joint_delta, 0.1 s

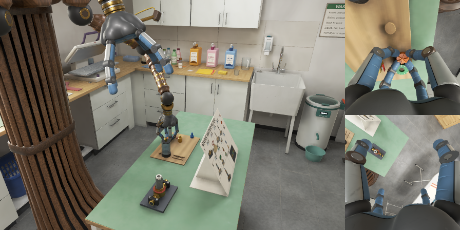R joints 60 108 -86 113 90 -76 155, 713 -290 647, 34 -3 -94, -16 -99 -3, 195, tips 0 -110 179, 109 0 179, 0 109 179, -109 0 179. L joints 64 64 -130 89 57 -54 82, 535 371 26, 0 1 -100, -82 -58 0, 30, tips 0 25 178, 25 1 179, 0 -24 179, -24 0 179. Torso joints 673. Base. Camera 1048 -891 847, -32 84 -43, 94 35 0

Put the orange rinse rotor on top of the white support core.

R500500500501500500500500t500500500i500500500m500500500r500500500 L505509503517501491504484t500489494i482499491m500516491r518500490 B500500500
